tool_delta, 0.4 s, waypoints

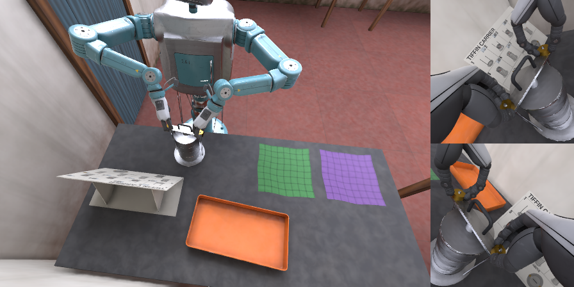R -196 733 536, 10 100 -2, 14 -3 -99, 16, tips 14 30 124, 22 60 125, 4 62 125. L -56 733 502, -10 99 3, 61 4 79, 17, tips 16 -31 124, 21 -64 125, 4 -61 124. Base. Camera 965, 1 86 51, 100 -2 0

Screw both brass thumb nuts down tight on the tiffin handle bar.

R498501500500500582485t504521493i499487495m500492497 L500501501500500576485t501480493i499516495m501505497 B500500500
